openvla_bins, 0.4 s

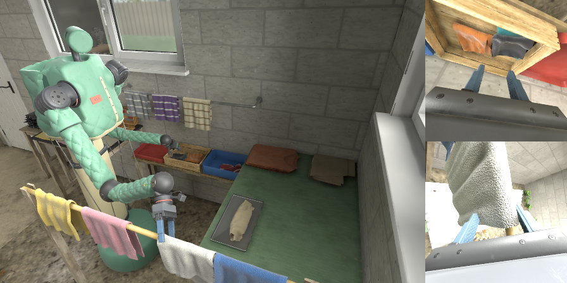R -166 353 945, 15 92 -37, -29 -32 -90, 74. L -305 62 2198, 28 35 89, -94 -8 32, 46. Base. Camera 1974, -6 -85 -53

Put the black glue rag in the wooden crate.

127 128 128 128 128 128 162 128 128 128 128 128 128 108 128 128 128
